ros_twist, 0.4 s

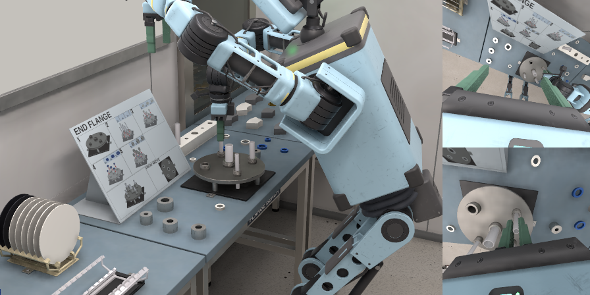R 413 -106 124, -1 1 -100, 15 -99 -1, 11. L 520 141 481, 0 0 -100, 0 -100 0, 110. Base. Camera -121 1867 908, 24 -90 -37, -97 -26 -1

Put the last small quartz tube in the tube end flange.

right_twist: {linear: {x: 0.000, y: 0.000, z: -0.042}, angular: {x: 0.00, y: 0.00, z: 0.00}}
right_gripper: {position: 0.008}
left_twist: {linear: {x: 0.000, y: 0.000, z: 0.000}, angular: {x: 0.00, y: 0.00, z: 0.00}}
left_gripper: {position: 0.110}
cmd_vel: {linear: {x: 0.000, y: 0.000}, angular: {z: 0.000}}
